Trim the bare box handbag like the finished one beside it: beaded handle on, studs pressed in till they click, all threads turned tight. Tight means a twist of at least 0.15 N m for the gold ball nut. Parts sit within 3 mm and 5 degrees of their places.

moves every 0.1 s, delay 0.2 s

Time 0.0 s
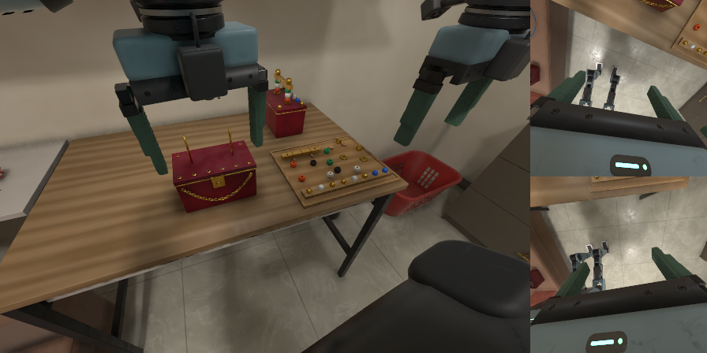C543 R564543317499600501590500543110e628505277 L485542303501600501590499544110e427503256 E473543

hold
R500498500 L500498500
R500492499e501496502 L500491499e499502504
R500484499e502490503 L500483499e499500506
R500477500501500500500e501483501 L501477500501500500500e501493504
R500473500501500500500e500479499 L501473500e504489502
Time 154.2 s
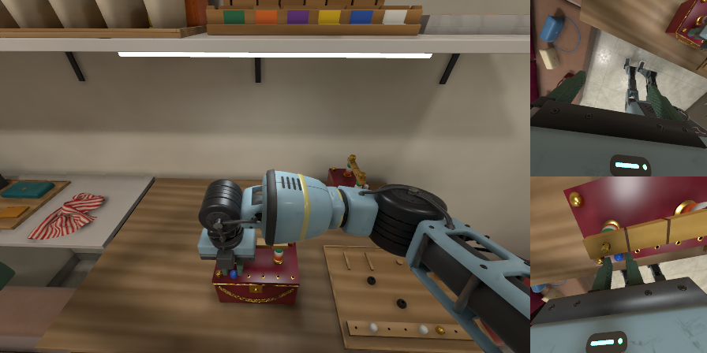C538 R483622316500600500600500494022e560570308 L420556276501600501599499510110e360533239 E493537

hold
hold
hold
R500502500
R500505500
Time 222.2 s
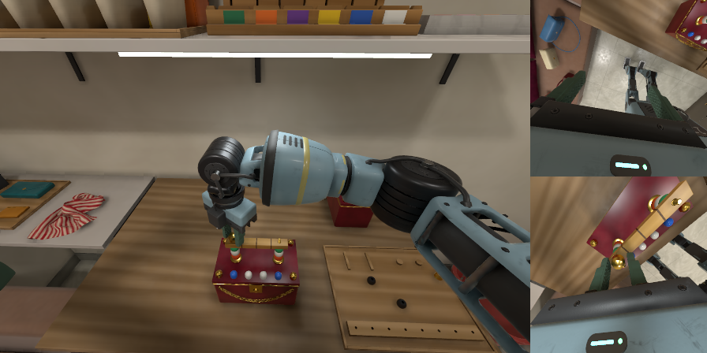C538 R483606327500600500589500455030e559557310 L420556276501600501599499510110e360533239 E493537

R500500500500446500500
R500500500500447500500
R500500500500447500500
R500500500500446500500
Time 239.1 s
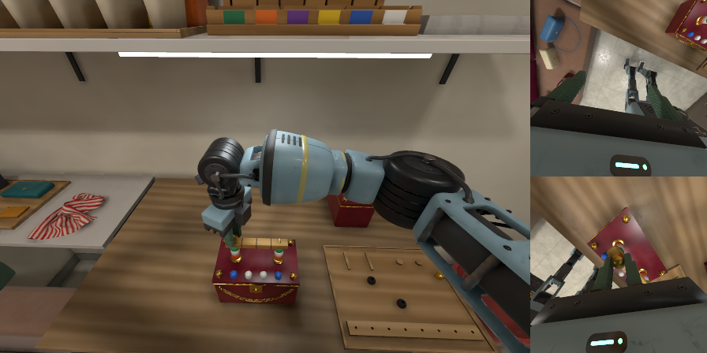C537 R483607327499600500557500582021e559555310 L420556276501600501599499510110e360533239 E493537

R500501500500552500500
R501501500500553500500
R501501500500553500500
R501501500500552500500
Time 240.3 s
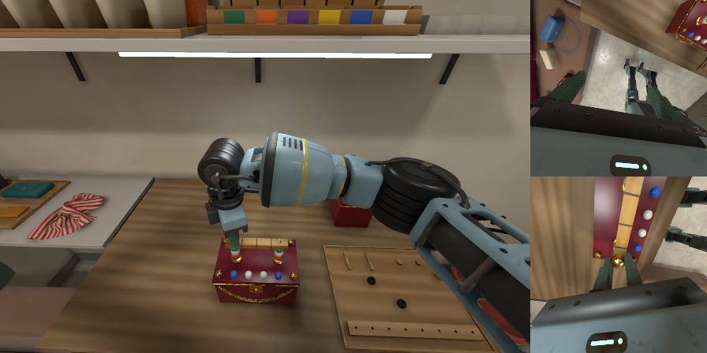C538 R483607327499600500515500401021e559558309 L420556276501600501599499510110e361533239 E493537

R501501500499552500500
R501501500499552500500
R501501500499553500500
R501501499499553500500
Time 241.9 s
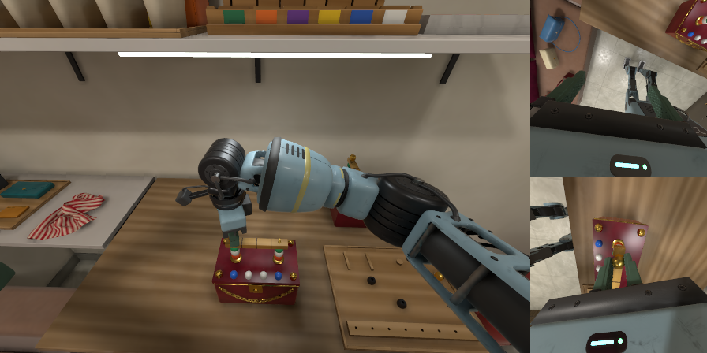C538 R483607327499600500485499599021e558566308 L420556276501600501599499510110e360533239 E493537

hold
R500500500500500500510
R500499500500499500509
R500499500499496500500
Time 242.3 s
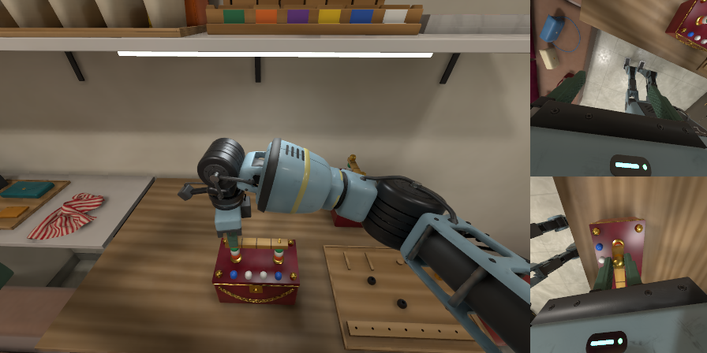C537 R483607327500600500490500600021e558566308 L420556276501600501599499510110e360533239 E493537

R500499500499478500500
R500499500500459500500
R500500500500451500500
R500500500500449500500
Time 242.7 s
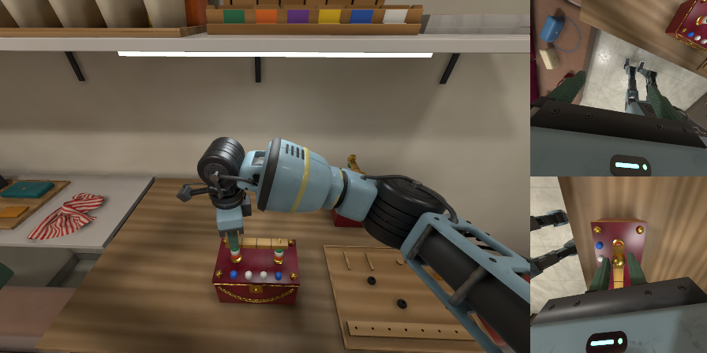C538 R483606327500600500467500594030e558565308 L420556276501600501599499510110e360533239 E493537

R500500500500448501500
R500500500500449501500
R500500500501449500500
R500500500501449500500
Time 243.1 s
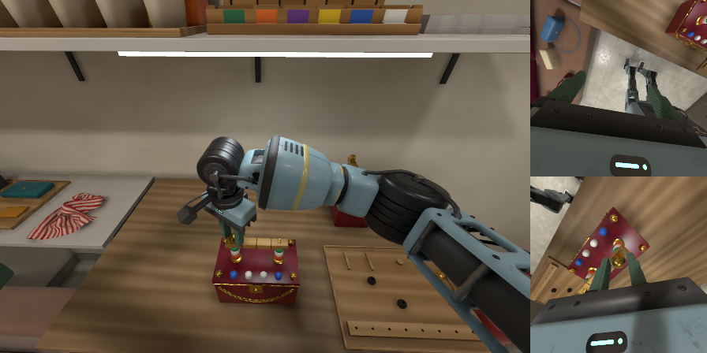C538 R483606327499600500410500544030e559563309 L420556276501600501599499510110e361533239 E493537

R500500500500449500500
R500500500500448500500
R500500500500448500500
R500500500500449500500
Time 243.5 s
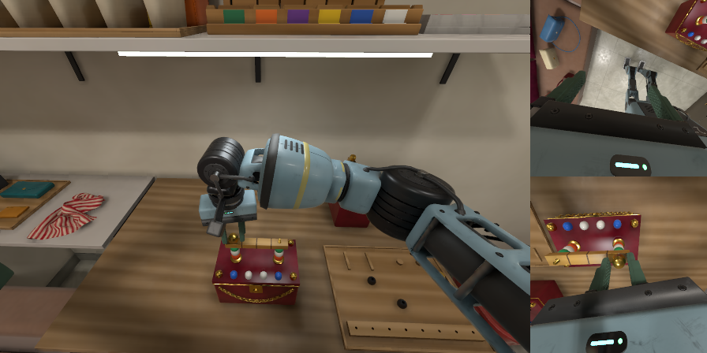C538 R483606327500600500405500468030e559560309 L420556276501600501599499510110e361533239 E493537

R500500500500449500500
R500500500500449500500
R500500500500449500500
R500500500500449501500
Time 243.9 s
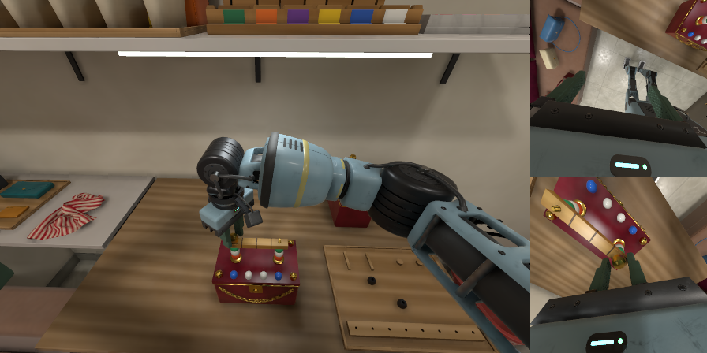C538 R483606327500600500456500410030e559559309 L420556276501600501599499510110e360533239 E493537

R500500500500449501500
R500500500500448500500
R500500500500448500500
R500500500500449500500
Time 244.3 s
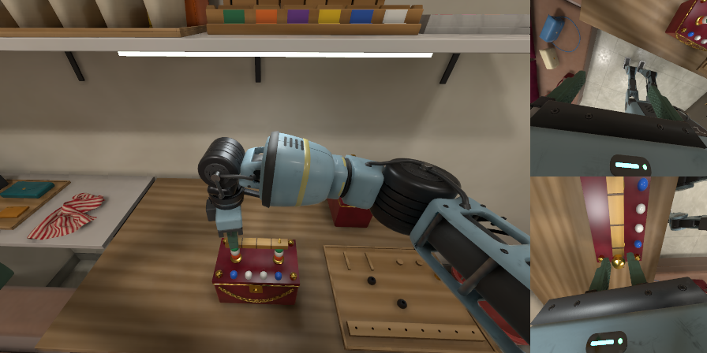C538 R483606327499600500532500405030e559558309 L420556276501600501599499510110e360533239 E493537

R500500500500449500500
R500500500500449500500
R500500500500449500500
R500500500500452500500
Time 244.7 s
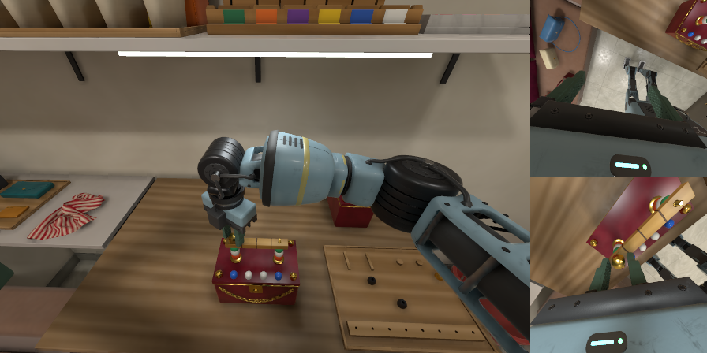C538 R483606327499600500590501456030e559556310 L420556276501600501599499510110e360533239 E493537

R500500500500470500500
hold
hold
R500500500500500500500
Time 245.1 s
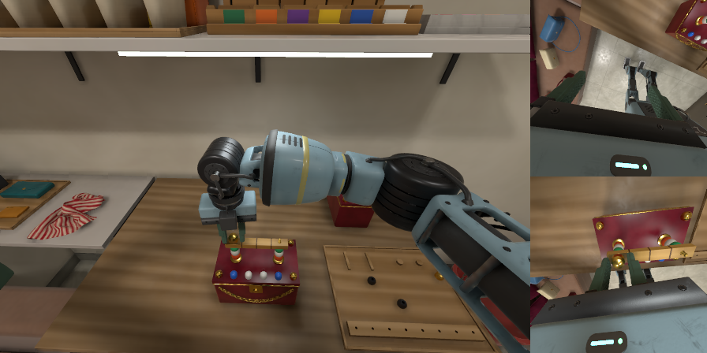C538 R483606327500600500599500510030e559556310 L420556276501600501599499510110e360533239 E493537

hold
R500500500500500500470
hold
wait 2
R501500500500502500500
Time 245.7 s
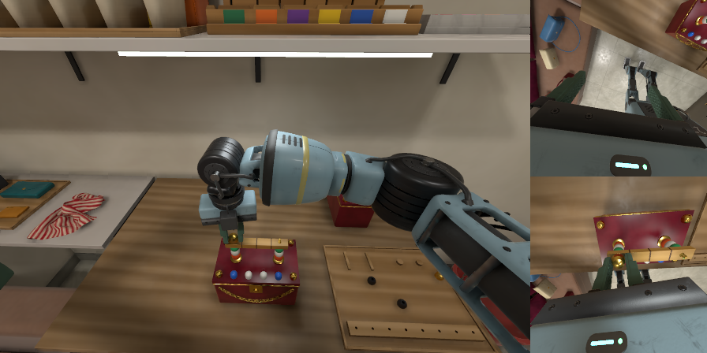C538 R483606327500600500599500511022e559556310 L420556276501600501599499510110e361533239 E493537

R501502500500508500500
R501503500500517500500
R501503500500533500500
R501503500500546500500
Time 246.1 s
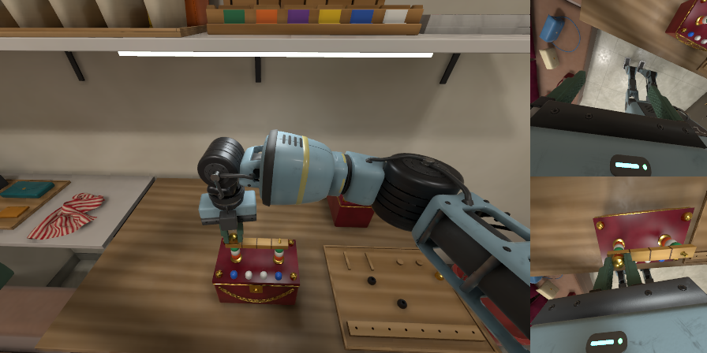C537 R483606327499600500600501502021e559556310 L420556276501600501599499510110e361533239 E493537

R501503500500552500500
R501503500500554500500
R501503500500554500500
R501503500499553500500
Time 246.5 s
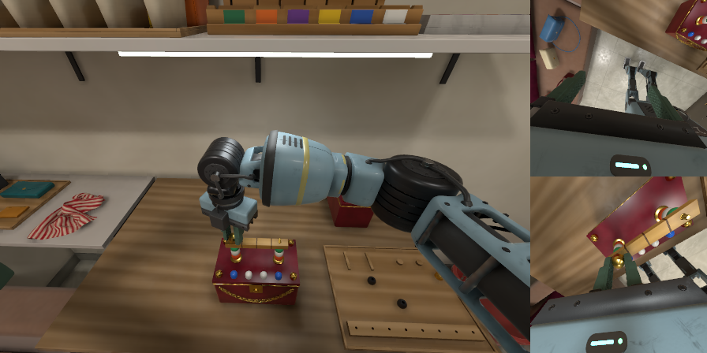C537 R483606327499600500579501438021e559557310 L420556276501600501599499510110e361533239 E493537

R501503500499554500500
R501503500500554500500
R501503500500553499500
R501503500499553499500
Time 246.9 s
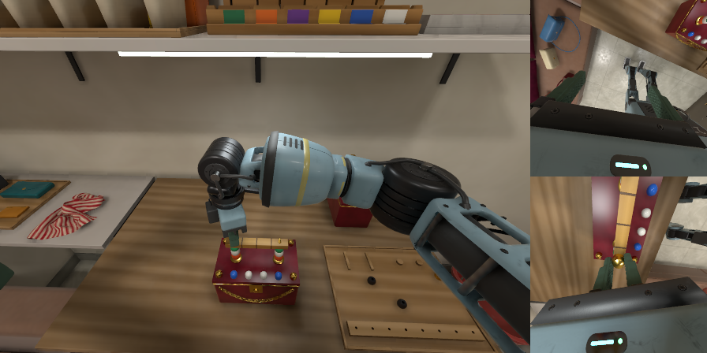C537 R483606327499600500509500400021e559558309 L420556276501600501599499510110e361533239 E493537

R501503500499554500500
R501503500499554500500
R501503500499554499500
R501503499499554499500
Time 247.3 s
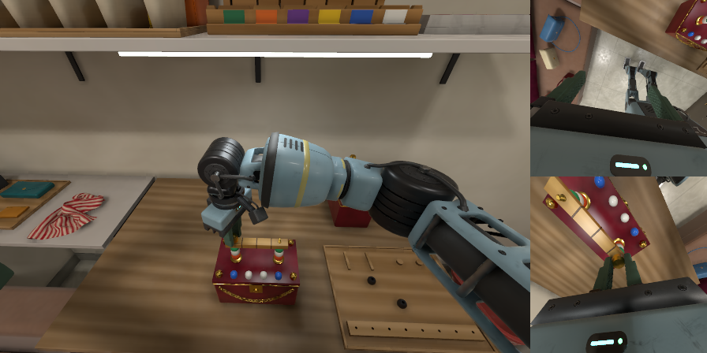C537 R483606327499600500434500425021e559560309 L420556276501600501599499510110e361533239 E493537

R501503499500554500500
R501503499500551500500
R500503499499539500500
R500503499499527500500
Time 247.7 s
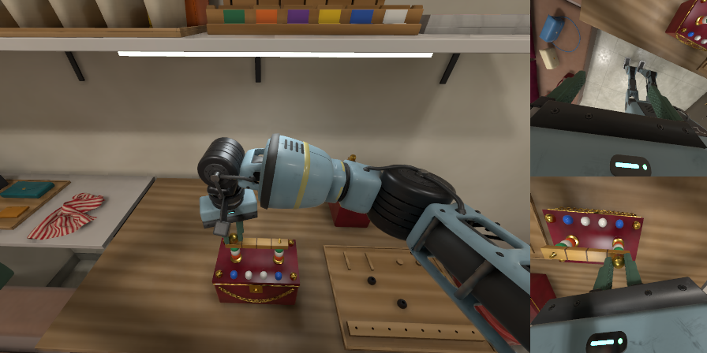C538 R483606327499600501400499495021e559562309 L420556276501600501599499510110e361533239 E493537

R500503499499522500500
R500502500499520500500
R500502500500512499500
R500502500500505499500
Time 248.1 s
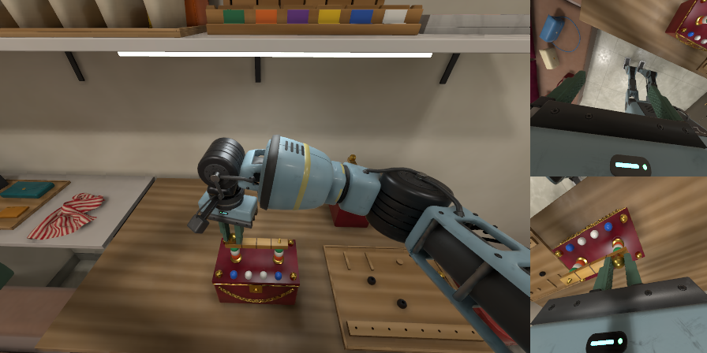C537 R483606327499600500406499535021e559563309 L420556276501600501599499510110e360533239 E493537

hold
hold
R500502500500501500510
R500502500500501500509
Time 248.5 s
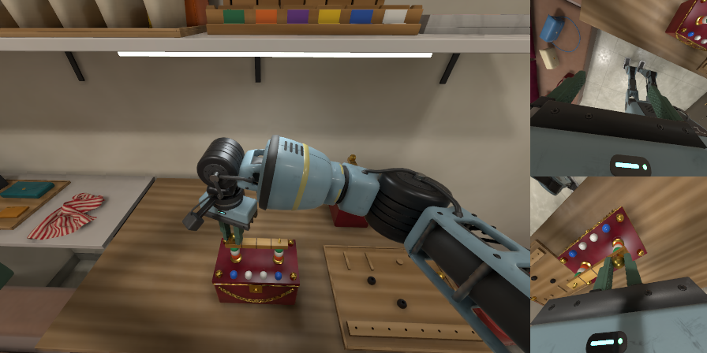C537 R483606327500600500409500541021e558562309 L420556276501600501599499510110e360533239 E493537

hold
hold
R501494500
R501482500
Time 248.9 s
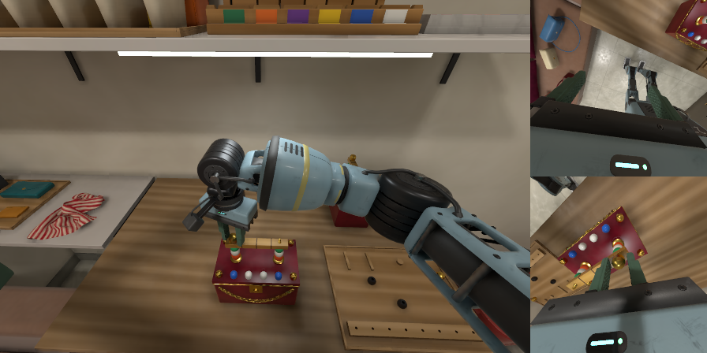C538 R483607327500600500409500542030e558563309 L420556276501600501599499510110e361533239 E493537

R508476500500497500500
R518478500500492500500e518483502
R530483501499488500500e530483502
R540489501499485500500e539490500
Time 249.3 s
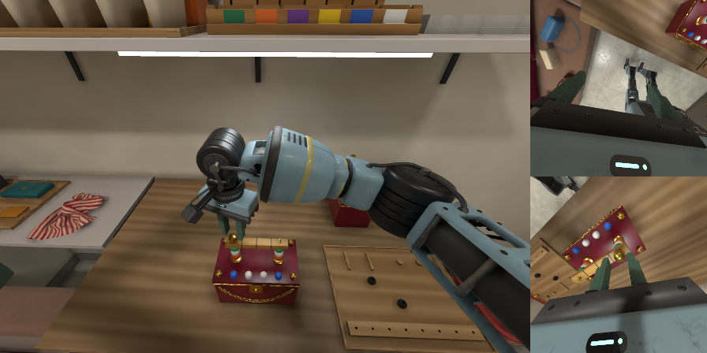C538 R486600327500600500408499538030e562557310 L420556276501600501599499510110e361533239 E493537

R546497500499483500500
R547500500500482500500
R546504500500482500500
R546507501500482500500
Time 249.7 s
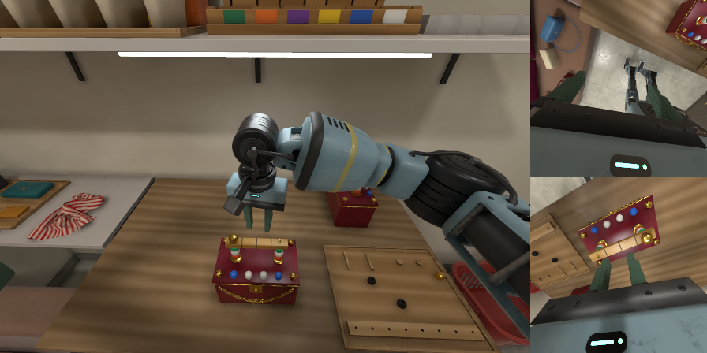C538 R504596327499600500401499515030e581555308 L420556276501600501599499510110e360533239 E493537

R546509501500483500500
R545511500499483500500
R545514500499482500500
R544516501500482500500
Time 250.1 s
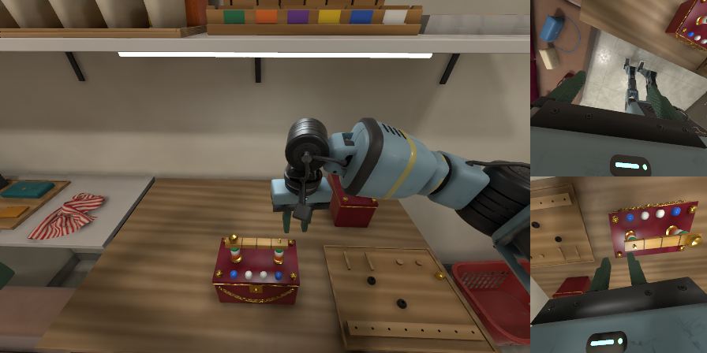C538 R524599327499600500401499488030e600558301 L420556276501600501599499510110e360533239 E493537

R543517501500483499500
R543517500500483499500
R544517500500482500500
R544517500500482500500
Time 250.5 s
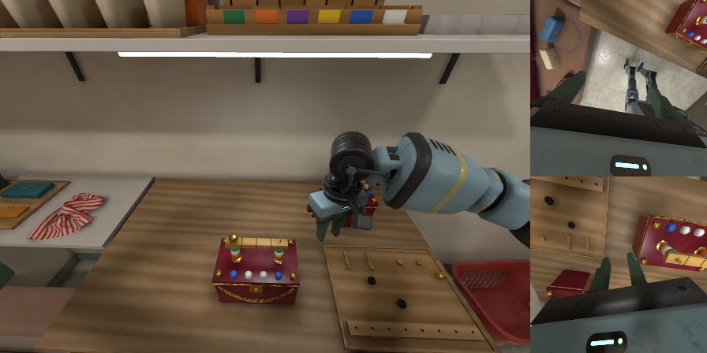C538 R544606327500600500407500462030e615561291 L420556276501600501599499510110e360533239 E493537

R544518500500482500500
R543517501500482500500
R543517501500483500500
R543517501500483500500
